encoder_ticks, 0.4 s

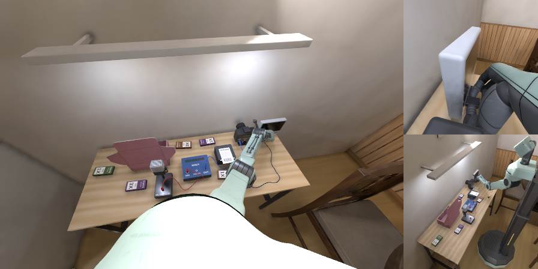R joints 44 43 40 -22 -41 74, 653 -582 53, 49 -6 -87, -12 -99 0, 6, tips 19 38 128, 24 73 131, 8 54 76, -14 51 67. Torso joints 676. Base. Camera 104 -15 852, 63 -12 -77, -19 -98 0
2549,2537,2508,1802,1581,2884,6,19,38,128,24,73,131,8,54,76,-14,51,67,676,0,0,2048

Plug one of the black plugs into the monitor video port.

2536,2557,2467,1769,1595,2925,0,26,63,114,30,47,115,8,54,76,-14,51,67,676,0,0,2048
